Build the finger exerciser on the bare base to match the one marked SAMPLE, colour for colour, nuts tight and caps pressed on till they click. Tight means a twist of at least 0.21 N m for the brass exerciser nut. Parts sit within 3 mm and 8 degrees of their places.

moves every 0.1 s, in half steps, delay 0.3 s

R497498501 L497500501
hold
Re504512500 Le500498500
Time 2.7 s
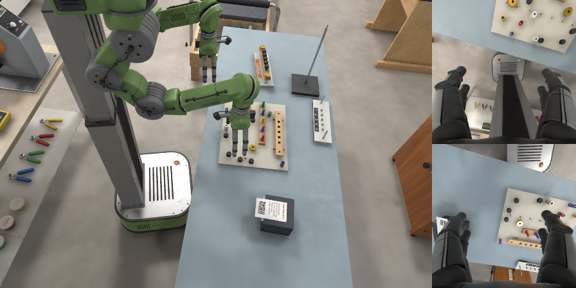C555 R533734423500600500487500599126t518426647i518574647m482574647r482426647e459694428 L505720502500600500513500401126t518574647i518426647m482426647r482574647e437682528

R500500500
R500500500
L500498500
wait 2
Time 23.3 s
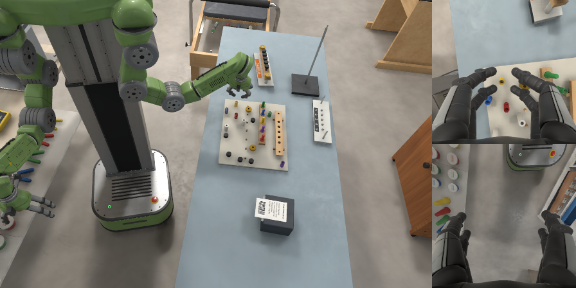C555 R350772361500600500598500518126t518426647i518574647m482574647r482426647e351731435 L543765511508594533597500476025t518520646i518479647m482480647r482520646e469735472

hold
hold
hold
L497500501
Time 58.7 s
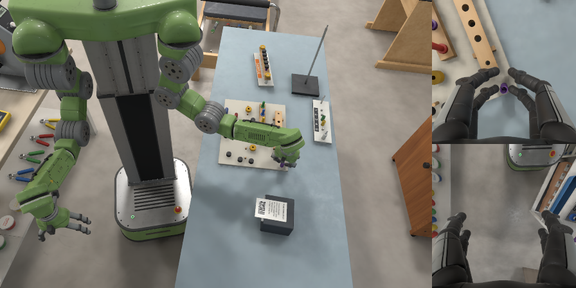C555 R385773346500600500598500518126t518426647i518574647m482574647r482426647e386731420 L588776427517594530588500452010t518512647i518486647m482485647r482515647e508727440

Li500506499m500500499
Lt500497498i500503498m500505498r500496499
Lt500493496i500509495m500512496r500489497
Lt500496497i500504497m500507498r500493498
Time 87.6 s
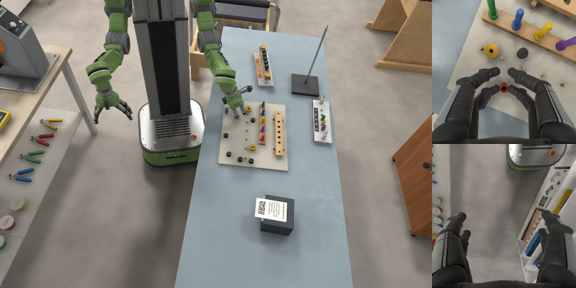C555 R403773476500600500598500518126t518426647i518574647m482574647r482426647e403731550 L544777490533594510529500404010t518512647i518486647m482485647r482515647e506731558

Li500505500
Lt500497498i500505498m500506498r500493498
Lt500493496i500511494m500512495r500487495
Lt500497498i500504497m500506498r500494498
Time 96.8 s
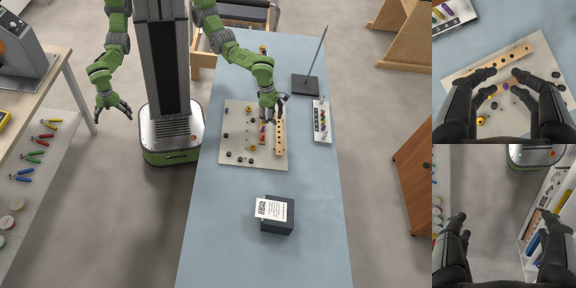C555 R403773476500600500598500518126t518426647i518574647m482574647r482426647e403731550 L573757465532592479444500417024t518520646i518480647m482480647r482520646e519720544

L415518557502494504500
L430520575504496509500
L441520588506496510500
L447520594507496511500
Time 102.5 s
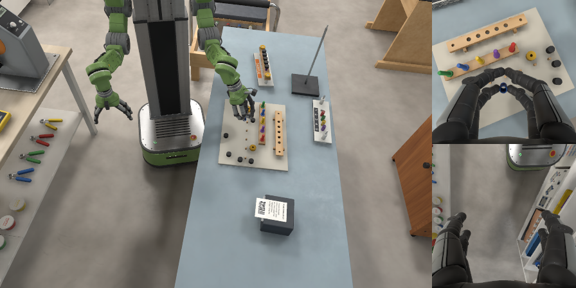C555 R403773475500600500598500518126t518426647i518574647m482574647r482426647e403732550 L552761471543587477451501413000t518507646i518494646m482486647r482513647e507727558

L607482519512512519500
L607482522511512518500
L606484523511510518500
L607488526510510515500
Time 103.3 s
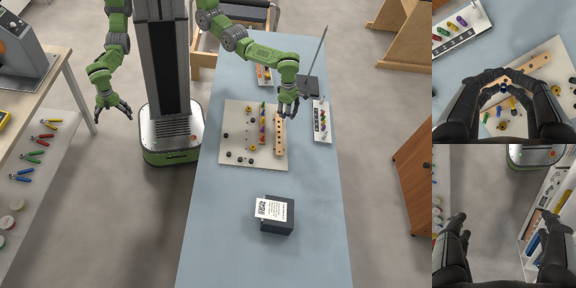C555 R403773476500600500598500518126t518426647i518574647m482574647r482426647e403732550 L597756472520597484438500422000t518507646i518494646m482486647r482513647e535711540

L599506536504508505500e578452491
Re500502496 L593504546499506497500e564478509
L586502560492506491500
L577498571486508485500
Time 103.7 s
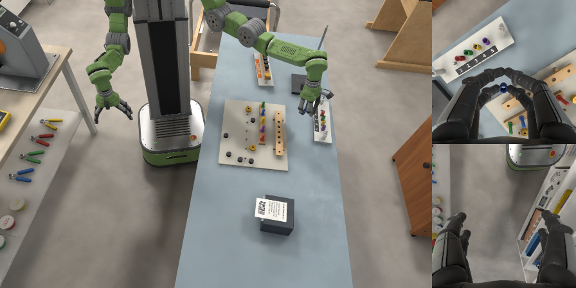C555 R403772476500600500598500518126t518426647i518574647m482574647r482426647e403732550 L622758479513599489433500426000t518507646i518494646m482486647r482513647e557697535

L566500579485508482500
L550500565486506485500
L533502546490504490500
L518502524495502493500
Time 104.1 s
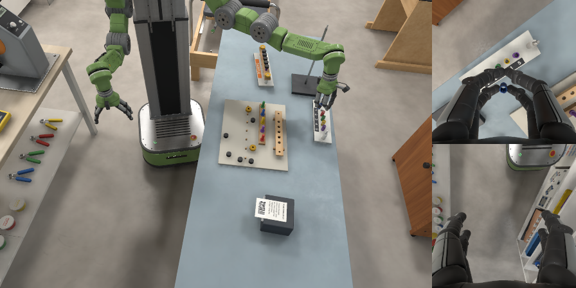C555 R403772475500600500598500518126t518426647i518574647m482574647r482426647e403732550 L639758490516597483430499429000t518507646i518494646m482486647r482513647e563698542

L505500507
hold
L496496502500500500500
hold
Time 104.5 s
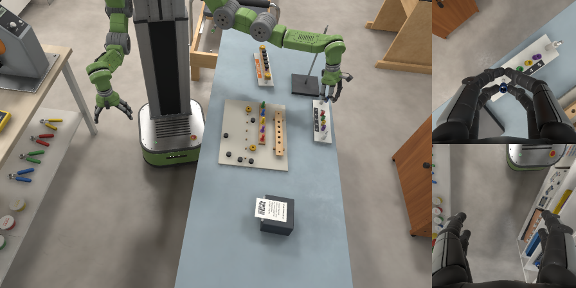C555 R403772476500600500598500518126t518426647i518574647m482574647r482426647e403732549 L648759500524594475427500431000t518507646i518494646m482486647r482513647e564704550

hold
hold
hold
hold
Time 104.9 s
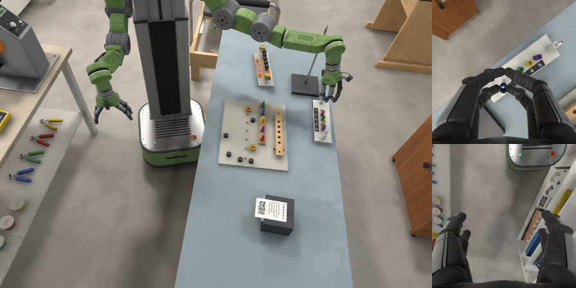C555 R403773476500600500598500518126t518426647i518574647m482574647r482426647e403732549 L648759500524594475427500431000t518507646i518494646m482486647r482513647e564704550

hold
hold
L495496502
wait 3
L498516499
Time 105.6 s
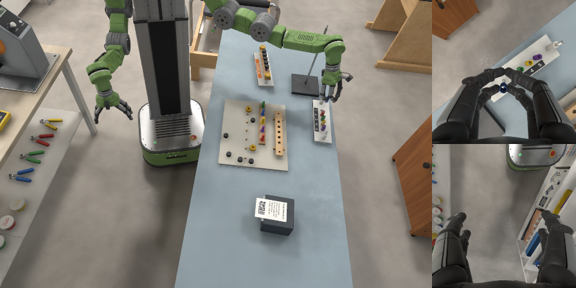C555 R403772476500600500598500518126t518426647i518574647m482574647r482426647e403732549 L648759500524594475427500431000t518507646i518494646m482486647r482513647e564704550

L498534499
L498548499
L497550501
L497542501
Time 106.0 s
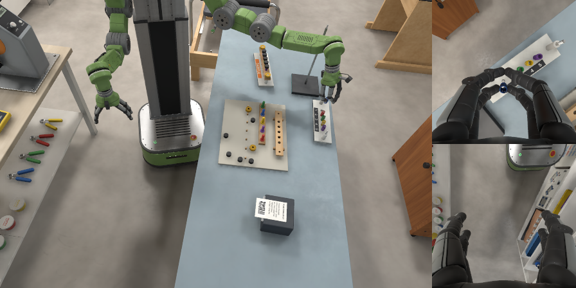C555 R403772476500600500598500518126t518426647i518574647m482574647r482426647e403732549 L648761500523594475427500431000t518507646i518494646m482486647r482513647e564704550

L497530501
L496522502
L496516502
L497510501
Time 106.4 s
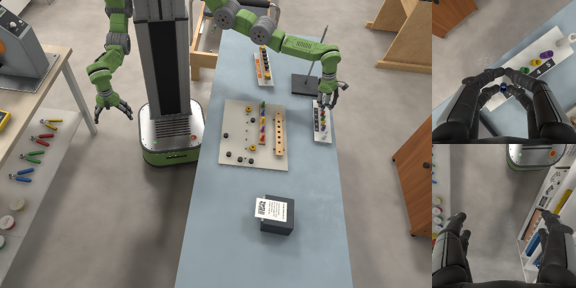C555 R403772476500600500598500518126t518426647i518574647m482574647r482426647e403732549 L648771499523594475427500431000t518507646i518494646m482486647r482513647e564707549

hold
L497498501
hold
hold
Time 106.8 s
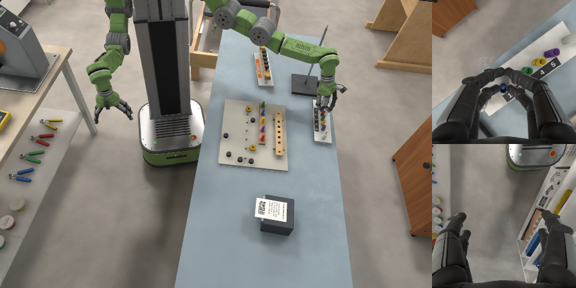C555 R403772476500600500598500518126t518426647i518574647m482574647r482426647e403732549 L648775499524594475427500431000t518507646i518494646m482486647r482513647e564708549

Lt500502500i500499500m500505498r500496498
Lt500508501i500491501m500499499r500502499
Lt500512501i500487501m500495500r500507500
Li500488501m500495500r500507500
Li500492500m500495500
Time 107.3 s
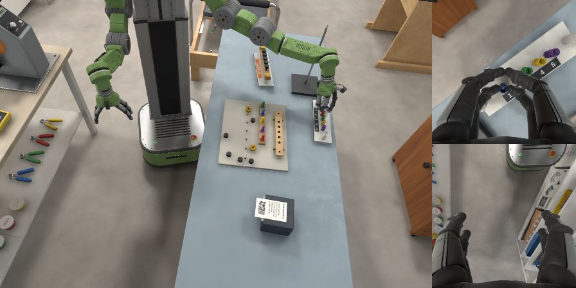C555 R403772476500600500598500518126t518426647i518574647m482574647r482426647e403732549 L648775499524594475427500431001t518510646i518492646m482485647r482514647e564708549

hold
L498496503m500499500
L498492503
L495464502
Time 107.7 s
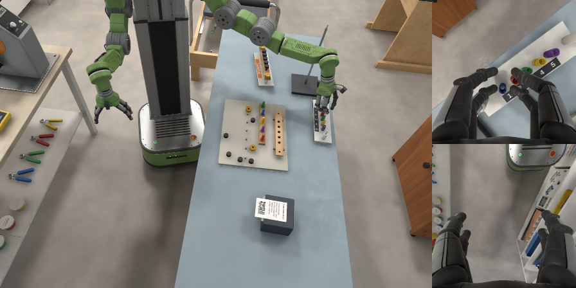C555 R403772476500600500598500518126t518426647i518574647m482574647r482426647e403732549 L648775499524594475427500431023t518519647i518481647m482480647r482520647e564708549

L488438498t500498500i500502500m500502500r500498500
L458438490500498500500t500495499i500505499m500506498r500494498
L424454480500494500500t500499500i500502500m500502500r500498500
L400476473502492501500m500501500
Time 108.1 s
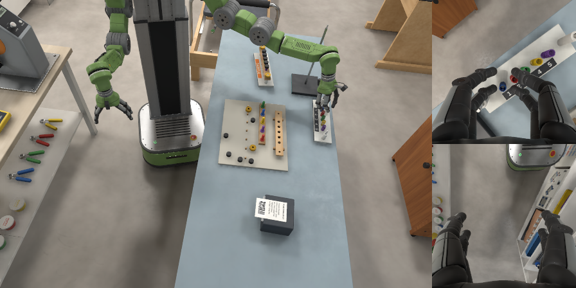C555 R403772476500600500598500518126t518426647i518574647m482574647r482426647e403732550 L647770499524594475427500431024t518520647i518480647m482480647r482520647e563708549

L393494469502492501500
L389504469501492503500
L387504468499492502500
L387504468499492502500
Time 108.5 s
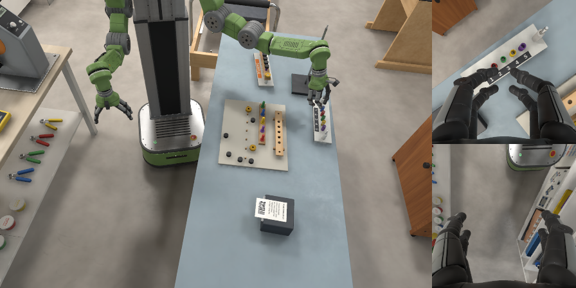C555 R403772476500600500598500518126t518426647i518574647m482574647r482426647e403732549 L631762495525594476430500428019t518518647i518483646m482482647r482518647e552714550

L389506469502494501500
L389506469502494501500
L389504469501492503500
L389504469501492503500
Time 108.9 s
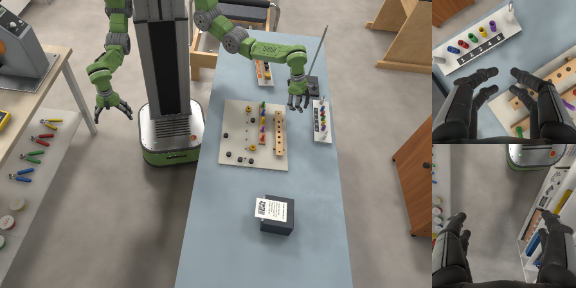C555 R403772476500600500598500518126t518426647i518574647m482574647r482426647e403732549 L605764487527594477435500424020t518518647i518483646m482482647r482518647e533724552

L393504469500492500500
L414504477500494500500
L440502484501496503500
L468502491501498503500
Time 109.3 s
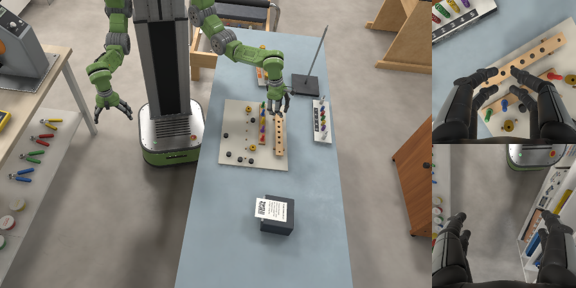C555 R403773476500600500598500518126t518426647i518574647m482574647r482426647e403732549 L584764482528594479439500421020t518518647i518483646m482482647r482518647e523727553

hold
hold
hold
hold
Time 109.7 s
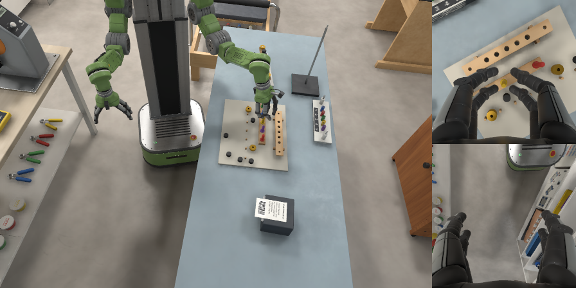C555 R403773476500600500598500518126t518426647i518574647m482574647r482426647e403732549 L573765478528594480441500419020t518518647i518483646m482482647r482518647e517728554

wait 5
L501500503
hold
hold
hold
L499516502
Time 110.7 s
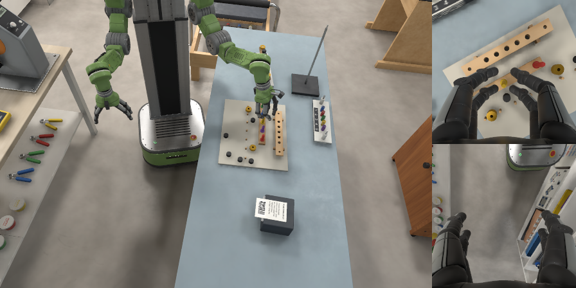C555 R403773476500600500598500518126t518426647i518574647m482574647r482426647e403732549 L574765478528594480441500419020t518518647i518483646m482482647r482518647e517728554

L499534502
L499536502
L499526502
L499512502
hold
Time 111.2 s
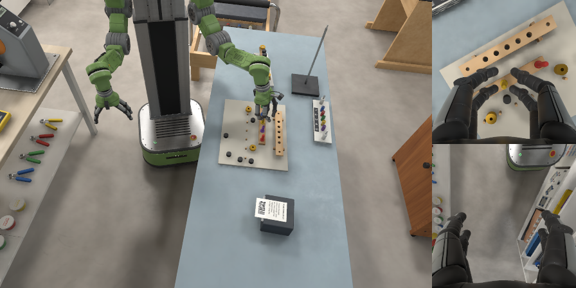C555 R403773476500600500598500518126t518426647i518574647m482574647r482426647e403732549 L574769478528594480441500419020t518518647i518483646m482482647r482518647e517730554

hold
Lt500497500i500502500m500503500r500497500
Lt500494500i500505500m500505500r500494500
Lm500505500
Lt500494500i500505500m500506500r500494500
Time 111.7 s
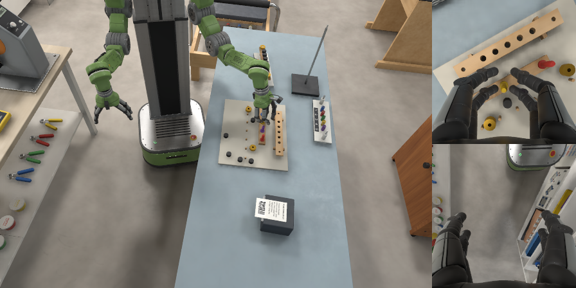C555 R403773476500600500598500518126t518426647i518574647m482574647r482426647e403732549 L574773478528594480441500419020t518518647i518483646m482482647r482518647e517731555

Lt500494500i500505500m500506500r500494500
Lt500494500i500505500m500501500r500499500
Lt500494500i500505500m500500499
L499500502i500505500
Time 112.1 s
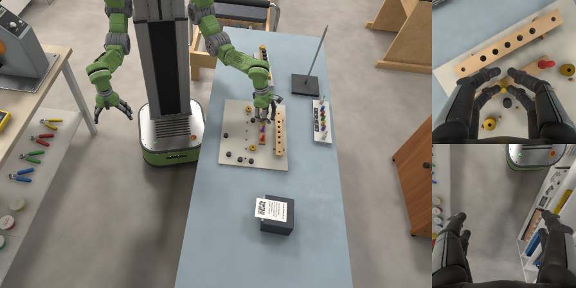C555 R403773476500600500598500518126t518426647i518574647m482574647r482426647e403732549 L574773478528594480441500419008t518511647i518488647m482487647r482513647e517731555

Lt500499500i500503500m500503499r500497499
Lt500496497i500506497m500509497r500491496
Lt500496497i500505497r500491497
Lt500496498m500507498r500493498
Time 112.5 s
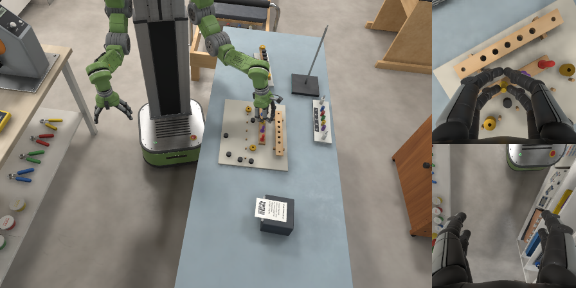C555 R403773476500600500598500518126t518426647i518574647m482574647r482426647e403732549 L574773478528594480441500419000t518506647i518492647m482487647r482513647e517731555

Li500504498r500493498
Lt500497499
L499494502
L501468503
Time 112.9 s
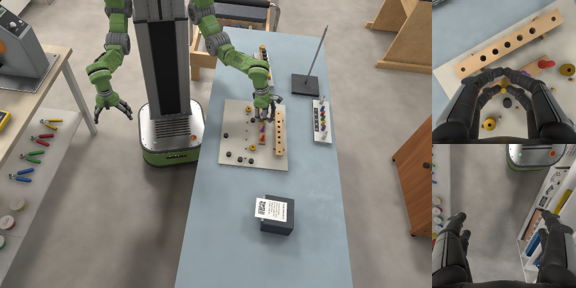C555 R403773476500600500598500518126t518426647i518574647m482574647r482426647e403732549 L574773478528594480441500419000t518505646i518493646m482488647r482512647e517731555

L505442503
L527428501
L552434502500498500500i500503498
L580454501
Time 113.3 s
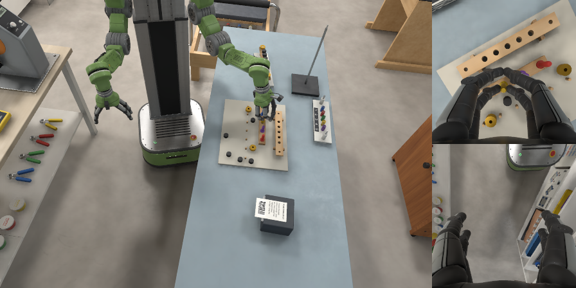C555 R403773476500600500598500518126t518426647i518574647m482574647r482426647e403732549 L574768478528594480441500419000t518505646i518493646m482488647r482512647e517730554

L600476502500496500500
L609488502
L608492504500496500500t500498499
L605490504
